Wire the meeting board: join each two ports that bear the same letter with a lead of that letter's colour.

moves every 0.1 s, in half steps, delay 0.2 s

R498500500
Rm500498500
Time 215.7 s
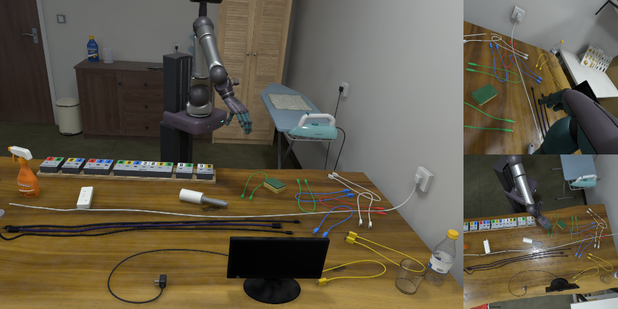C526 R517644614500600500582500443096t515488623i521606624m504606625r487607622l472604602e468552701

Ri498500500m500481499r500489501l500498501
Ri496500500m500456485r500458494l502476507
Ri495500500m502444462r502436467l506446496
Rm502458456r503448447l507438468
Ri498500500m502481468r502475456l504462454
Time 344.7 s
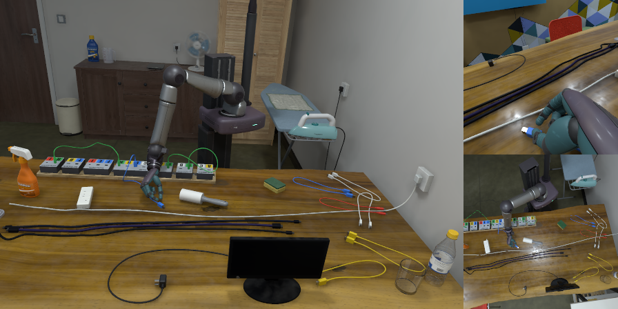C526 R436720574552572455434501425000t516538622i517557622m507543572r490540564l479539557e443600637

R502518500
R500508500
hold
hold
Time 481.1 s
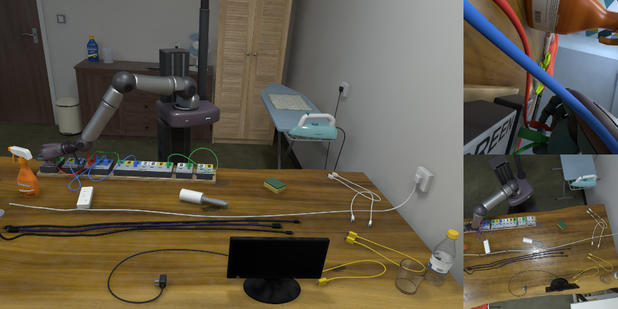C526 R287708632432546557433492426001t515535606i519556608m507545563r489543556l478542551e387610638

hold
R508508498t504516491i503485490l501499500
R510510497t505522486i505480485
R510514497i505479485
R508516498t506522486
R508518498t506522486i505479484
R508520498i505478484
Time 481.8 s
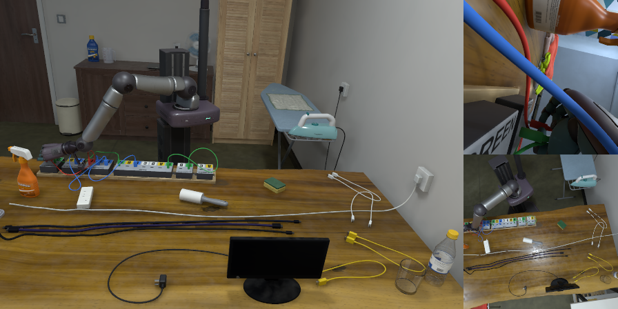C526 R287708632432546557433492426000t515536606i519556608m507545563r489543556l478541551e387611638

R508522498
R508524500
R508524500
hold
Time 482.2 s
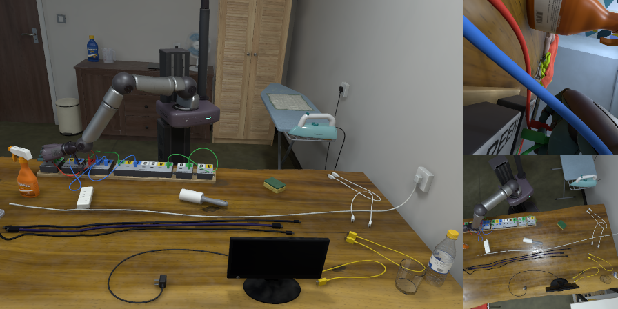C526 R287709632431545557433492426000t514536606i519556609m507545563r489543556l478541551e387611638

hold
hold
hold
hold
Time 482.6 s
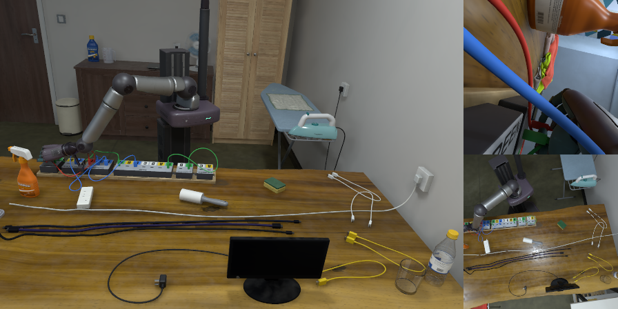C526 R287709632431546557433492426000t513536606i519556609m507545563r489543556l478541551e387612638

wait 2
R510520501
R512522501
R512524501
R510526501
R510528501
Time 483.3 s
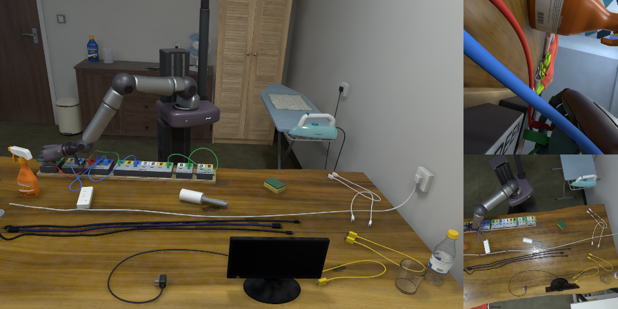C526 R287709632431545557433491426000t513536606i519556609m507545563r489543556l478541551e387612638

R508526502
hold
hold
R506512502
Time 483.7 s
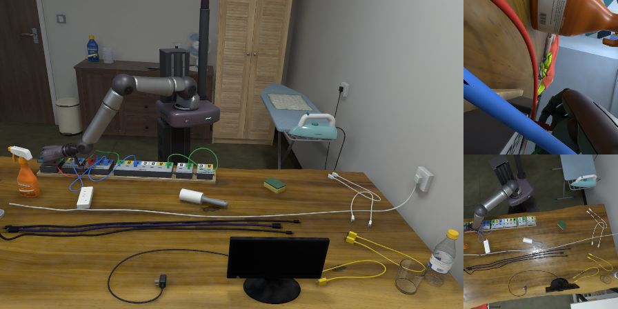C526 R287710632431545557433492426000t513536605i518556609m507545563r489543556l478541551e387613638

R504502498t507516491i504484489m500499502r500499502l500500501
R514492491t505504498i501497495m500500506r501496504l501498505
R527482479502498500500t504495501i499507499m500497509r500498508
R555468451502494496500t504494501i499508499m500499504r500499507l501498506
R584454419500488492500t503494501i499508500m500500502e547434475
